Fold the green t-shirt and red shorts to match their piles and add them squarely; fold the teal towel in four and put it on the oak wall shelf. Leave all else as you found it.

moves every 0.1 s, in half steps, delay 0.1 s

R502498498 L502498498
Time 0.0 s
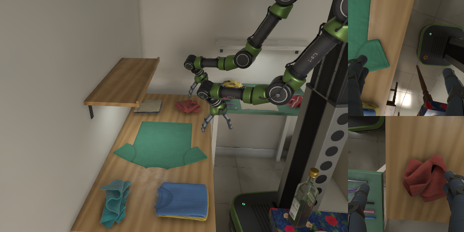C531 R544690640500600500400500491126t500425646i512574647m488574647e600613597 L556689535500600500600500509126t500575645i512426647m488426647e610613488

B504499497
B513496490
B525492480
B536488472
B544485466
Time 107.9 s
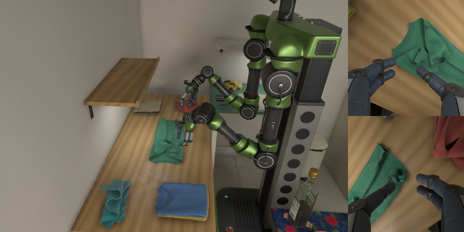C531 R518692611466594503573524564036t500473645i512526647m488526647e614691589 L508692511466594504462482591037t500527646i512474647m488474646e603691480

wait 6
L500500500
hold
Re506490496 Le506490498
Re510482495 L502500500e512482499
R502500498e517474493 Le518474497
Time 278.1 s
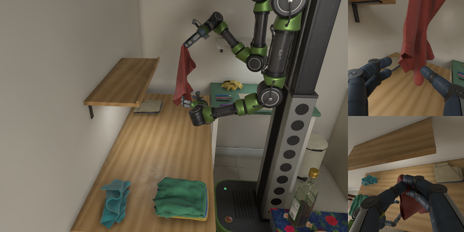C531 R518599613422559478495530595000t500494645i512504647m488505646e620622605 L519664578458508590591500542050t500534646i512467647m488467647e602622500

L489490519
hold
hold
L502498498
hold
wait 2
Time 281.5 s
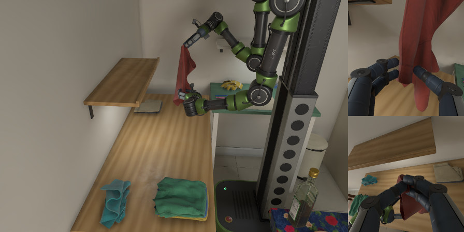C531 R518599613422559478495530595000t500494645i512504647m488505646e620622605 L514661591459509591591500541021t500520646i512481647m488483647e594622503

Lt500495500i500505500m500506499
Lt500495500i500505500m500507499
Lt500495500i500505500m500506500
Lt500495500i500505500m500505500
Lt500495500i500505500m500505500
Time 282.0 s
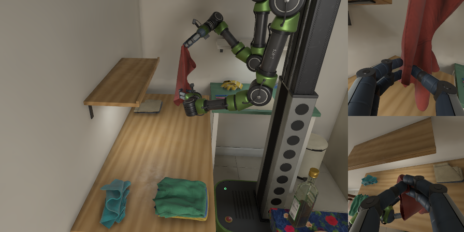C531 R518599613422559478495530595000t500494645i512504647m488505646e620622605 L514661591459509591591500541006t500513646i512488647m488492647e594622503

Lt500495500i500506500m500506500
Lt500495500i500506500m500506500
Lt500494500i500506500m500506500
Lt500493499i500507499
Lt500496499i500505499m500504498
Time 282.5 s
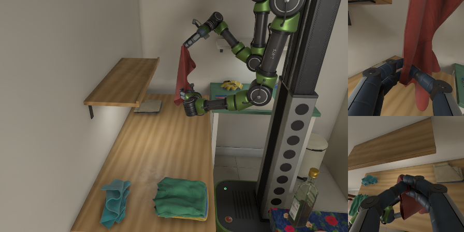C531 R518599613422559478495530595000t500494645i512504647m488505646e620622605 L514661591459509591591500541000t500510647i512493648m488495649e594622503

Lt500487493i500510495m500512494
Lt500478488i500517491m500519490
Lt500472483i500522488m500524487
hold
Lt500473484
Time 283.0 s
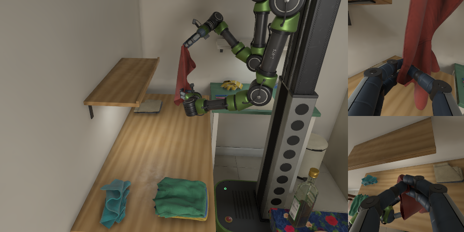C531 R518599613422559478495530595000t500494645i512504647m488505646e620622605 L514661591459509591591500541000t500508646i512494647m488496648e594622503

hold
hold
hold
hold
hold
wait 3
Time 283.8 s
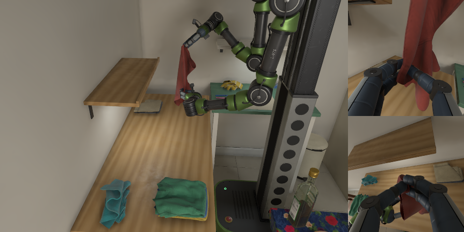C531 R518599613422559478495530595000t500494645i512504647m488505646e620622605 L514661591459509591591500541000t500508646i512494647m488496648e594622503

hold
hold
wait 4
R504500498506496504500 L503496490496498506500
R506500496512492507500 L504490478491498509500
R508502497521488512500 L505486464487496515500
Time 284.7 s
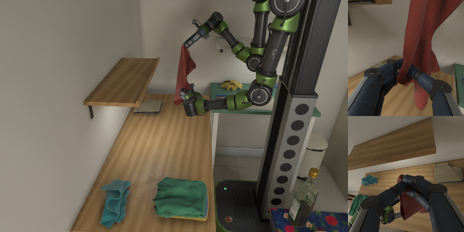C531 R518599613422559478494529596000t500494645i512504647m488505646e620622605 L514661590458509590591502542000t500508646i512494647m488496648e596622502

R510504495527486516500 L505480454485496519500
R510506495529484518500 L508480448480496521500
R510506495531482518500 L506476448480496523500
R510508497531482518500 L506476448480496523500
R510508495531482518500 L506476450480496523500
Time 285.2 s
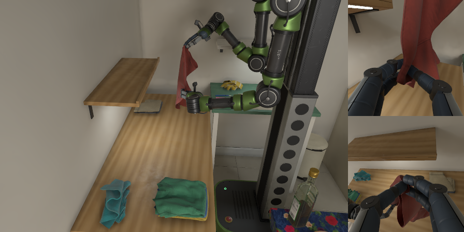C531 R520601613418553480480506598000t500494645i512504647m488505646e622621604 L515657580454514588588521543000t500508646i512494647m488496648e604622499

R510510495531484518500 L506476450480496523500
R511510493531484518500 L508474450480494523500
R511510493531482518500 L508472450480494523500
R511510493531482518500 L507472452480494523500
R511512493531482518500 L507472454480496523500
